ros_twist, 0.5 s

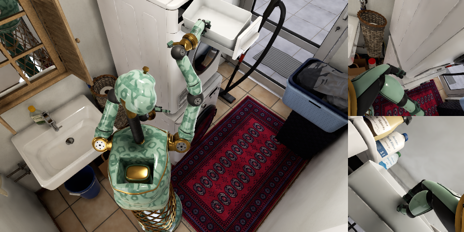R 399 -246 1646, 65 -54 -54, 43 -32 84, 2, tips 14 28 105, 17 44 106, 3 43 105. L 343 -59 1129, 33 -85 -41, -63 -52 58, 81, tips 13 10 103, 18 -89 104, 3 -90 105. Camera -458 -127 2267, 55 1 -83, 2 -100 0

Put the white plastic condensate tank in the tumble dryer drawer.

right_twist: {linear: {x: 0.001, y: -0.001, z: 0.000}, angular: {x: 0.00, y: 0.00, z: 0.00}}
right_gripper: {position: 0.000}
right_thumb: {thumb_x: -0.004, thumb_y: 0.000, thumb_z: -0.001}
right_index: {index_x: 0.000, index_y: -0.001, index_z: -0.002}
right_middle: {middle_x: 0.000, middle_y: 0.000, middle_z: 0.000}
left_twist: {linear: {x: 0.000, y: -0.001, z: 0.000}, angular: {x: 0.00, y: 0.00, z: 0.00}}
left_gripper: {position: 0.081}
left_thumb: {thumb_x: 0.000, thumb_y: 0.000, thumb_z: 0.000}
left_index: {index_x: 0.000, index_y: 0.000, index_z: 0.000}
left_middle: {middle_x: 0.000, middle_y: 0.000, middle_z: 0.000}
